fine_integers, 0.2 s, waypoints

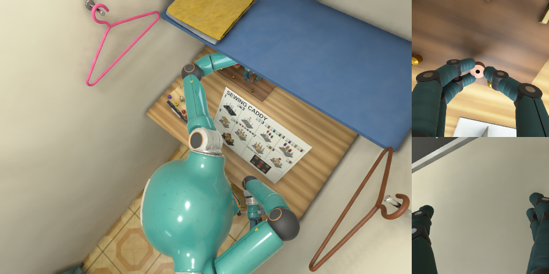R 267 -113 109, 17 -99 -1, 35 7 -93, 126, tips 0 -75 146, 12 74 147, -12 74 147. L 216 678 56, 1 0 -100, 94 -33 1, 10, tips 0 13 145, 12 -15 146, -12 -14 147. Base. Camera 162 35 1073, -15 28 -95, 99 10 -13
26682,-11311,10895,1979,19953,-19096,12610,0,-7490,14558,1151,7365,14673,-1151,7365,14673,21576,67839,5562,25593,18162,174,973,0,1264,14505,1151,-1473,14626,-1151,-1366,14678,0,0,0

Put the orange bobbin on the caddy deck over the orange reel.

26647,-11303,10903,1978,19954,-19089,12610,0,-7487,14559,1152,7360,14675,-1151,7360,14675,16572,66738,6598,25599,18150,127,0,0,526,14192,1152,-822,14425,-1151,-511,14377,-1,8,0
